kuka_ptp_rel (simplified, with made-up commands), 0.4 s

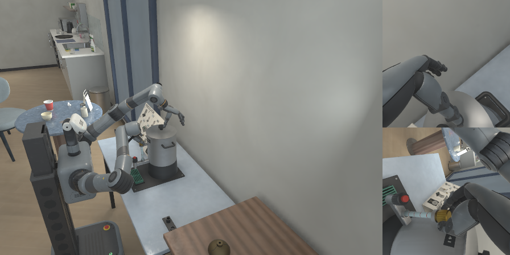R joints 105 78 -59 131 118 -51 -34, 432 19 272, 54 17 -82, -30 95 0, 22, tips 16 27 123, 25 66 125, 6 65 124, -13 41 63. L joints 121 32 -66 41 -98 93 -145, 631 -24 379, 0 0 -100, -100 0 0, 96, tips 17 13 122, 29 -106 123, 6 -107 125, -18 -107 121. Torso joints 385. Base. Camera 174 -1391 1115, 34 82 -46, 93 -38 2

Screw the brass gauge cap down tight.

R: PTP_REL {A1 11.33, A2 -4.14, A3 -9.98, A4 5.37, A5 -24.47, A6 -8.31, A7 42.40}
R: GRIP(7.0)
R: SET_thumb({thumb_x -0.8, thumb_y -4.2, thumb_z 2.0})
R: SET_index({index_x 0.0, index_y 2.8, index_z 0.4})
R: SET_middle({middle_x 0.0, middle_y 2.6, middle_z 0.5})
R: SET_ring({ring_x -0.1, ring_y 0.0, ring_z -2.8})
L: PTP_REL {A1 0.09, A2 -0.04, A3 0.01, A4 -0.14, A5 0.01, A6 0.05, A7 -0.08}
